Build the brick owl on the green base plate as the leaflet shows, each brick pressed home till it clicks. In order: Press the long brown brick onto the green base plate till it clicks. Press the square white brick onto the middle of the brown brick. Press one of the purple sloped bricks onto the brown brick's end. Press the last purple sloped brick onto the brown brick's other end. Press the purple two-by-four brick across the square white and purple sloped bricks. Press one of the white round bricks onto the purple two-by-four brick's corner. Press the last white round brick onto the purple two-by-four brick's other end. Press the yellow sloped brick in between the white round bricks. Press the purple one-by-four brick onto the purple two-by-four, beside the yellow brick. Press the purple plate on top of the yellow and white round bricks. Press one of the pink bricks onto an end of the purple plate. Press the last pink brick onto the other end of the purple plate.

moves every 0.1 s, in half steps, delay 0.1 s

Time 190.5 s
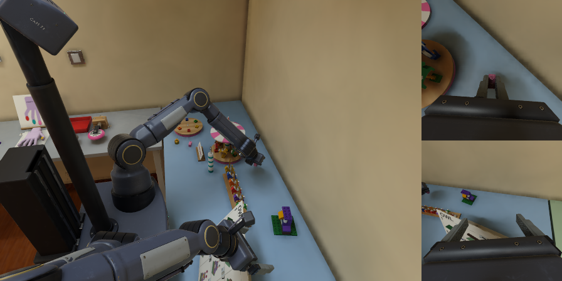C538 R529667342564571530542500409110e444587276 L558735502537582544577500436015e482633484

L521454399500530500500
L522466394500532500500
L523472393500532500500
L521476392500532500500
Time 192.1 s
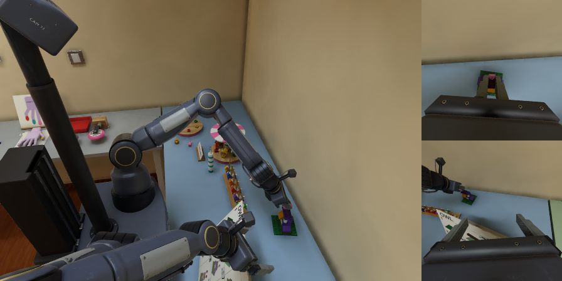C538 R529667342564571530542500409110e444587276 L577715414557582500499500400015e495622458

L500530486
L497532501
L499520502
L499508502
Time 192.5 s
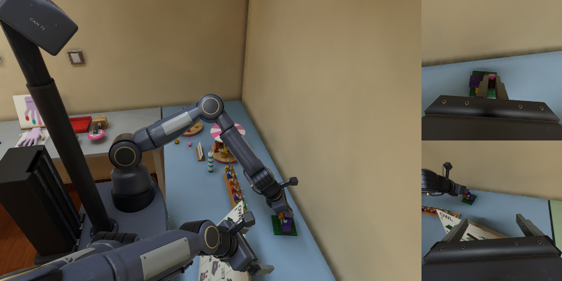C538 R529667342564571530542500409110e444587276 L577720410557582497495500400015e497625455

L497504501
hold
hold
hold
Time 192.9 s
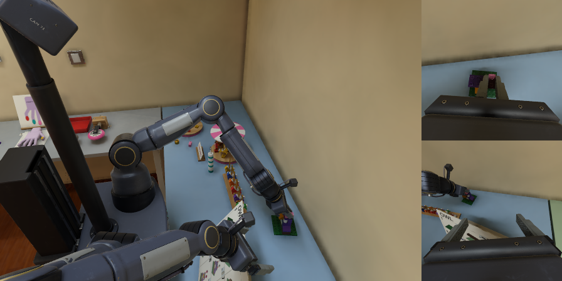C538 R529667342564571530542500409110e444587276 L577721410557582497495500400015e498626455

hold
hold
L498498503
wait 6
L497502501
L497504501
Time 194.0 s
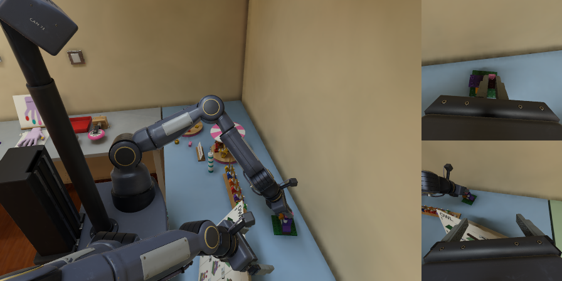C538 R529667342564571530542500409110e444587276 L577721410557582497495500400015e498626455

L499504502
L499502502
L497504501
L497504501
